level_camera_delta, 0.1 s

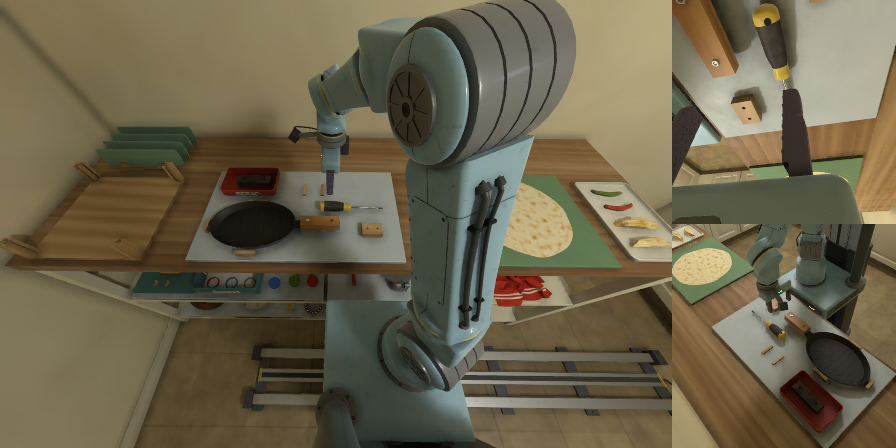R -14 420 459, -4 100 0, 1 0 100, 72. Camera 590, 0 83 55, 100 0 0

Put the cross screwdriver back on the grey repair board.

done
